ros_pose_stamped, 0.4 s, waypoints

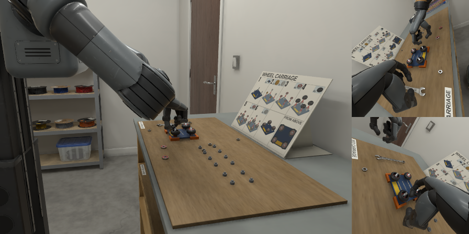R 426 127 963, 2 2 -100, 77 64 3, 15, tips 17 25 108, 26 68 109, 6 43 74, -13 40 66. L 390 376 998, 0 0 -100, -70 72 0, 8, tips 18 -29 108, 25 -64 109, 6 -44 75, -13 -40 67. Base. Camera 243 -835 1243, 19 95 -23, 98 -19 0
right_pose: {position: {x: 0.4259, y: 0.1266, z: 0.9632}, orientation: {x: 0.425, y: 0.905, z: 0.013, w: 0.007}}
right_gripper: {position: 0.0145}
right_thumb: {thumb_x: 0.0174, thumb_y: 0.0246, thumb_z: 0.1078}
right_index: {index_x: 0.0259, index_y: 0.0679, index_z: 0.1088}
right_middle: {middle_x: 0.0056, middle_y: 0.0433, middle_z: 0.0743}
right_ring: {ring_x: -0.0131, ring_y: 0.0404, ring_z: 0.0665}
left_pose: {position: {x: 0.3904, y: 0.3765, z: 0.9983}, orientation: {x: -0.376, y: 0.927, z: -0.001, w: 0.002}}
left_gripper: {position: 0.0081}
left_thumb: {thumb_x: 0.0176, thumb_y: -0.0291, thumb_z: 0.1076}
left_index: {index_x: 0.0255, index_y: -0.0637, index_z: 0.1088}
left_middle: {middle_x: 0.0056, middle_y: -0.0437, middle_z: 0.0746}
left_ring: {ring_x: -0.0131, ring_y: -0.0402, ring_z: 0.0665}
base: {forward: 0.0000, left: 0.0000, turn_left: 0.000}

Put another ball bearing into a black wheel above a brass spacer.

right_pose: {position: {x: 0.3796, y: 0.0600, z: 0.9383}, orientation: {x: 0.425, y: 0.905, z: 0.002, w: 0.003}}
right_gripper: {position: 0.0148}
right_thumb: {thumb_x: 0.0170, thumb_y: 0.0238, thumb_z: 0.1078}
right_index: {index_x: 0.0262, index_y: 0.0684, index_z: 0.1092}
right_middle: {middle_x: 0.0056, middle_y: 0.0435, middle_z: 0.0741}
right_ring: {ring_x: -0.0133, ring_y: 0.0403, ring_z: 0.0657}
left_pose: {position: {x: 0.3904, y: 0.3764, z: 0.9984}, orientation: {x: -0.376, y: 0.927, z: -0.001, w: 0.002}}
left_gripper: {position: 0.0076}
left_thumb: {thumb_x: 0.0176, thumb_y: -0.0289, thumb_z: 0.1074}
left_index: {index_x: 0.0252, index_y: -0.0639, index_z: 0.1089}
left_middle: {middle_x: 0.0056, middle_y: -0.0437, middle_z: 0.0747}
left_ring: {ring_x: -0.0135, ring_y: -0.0405, ring_z: 0.0664}
base: {forward: 0.0000, left: 0.0000, turn_left: 0.001}
